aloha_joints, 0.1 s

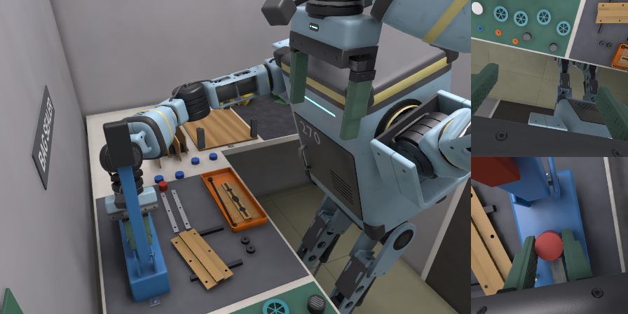R joints 98 10 -84 60 92 -74 -43, 592 3 935, 0 33 -94, 100 1 0, 28. L joints 170 52 -105 101 134 -115 54, 335 289 1344, 0 0 -100, 0 -100 0, 110. Torso joints 466. Base. Camera 592 634 1529, -31 -79 -53, -93 37 -1
[2.964, 0.900, -1.832, 1.754, 2.345, -2.014, 0.947, 1.00, 1.714, 0.173, -1.466, 1.039, 1.608, -1.286, -0.757, 0.25, 0.466, 0.000, 0.000, 0.000]

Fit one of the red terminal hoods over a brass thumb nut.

[2.963, 0.900, -1.832, 1.754, 2.345, -2.014, 0.947, 1.00, 1.710, 0.171, -1.466, 1.036, 1.606, -1.283, -0.760, 0.00, 0.466, 0.000, 0.000, 0.000]
